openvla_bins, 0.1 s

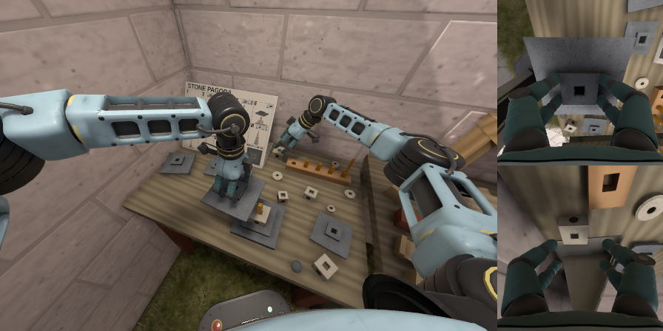R 151 -97 723, -42 45 79, -45 65 -61, 62, tips 19 -39 131, 19 39 131, -19 39 131, -19 -39 131. L -39 59 464, 0 68 74, 43 -67 61, 49, tips 19 32 131, 19 -34 131, -19 -34 131, -19 32 131. Base. Camera 1253, 0 -68 -74

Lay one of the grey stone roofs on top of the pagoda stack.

128 130 132 128 128 128 141 128 128 128 128 128 128 128 128 128 128 128 128 139 131 127 128 125 125 79 128 128 128 128 128 128 128 128 128 128 128 128 128 128 128
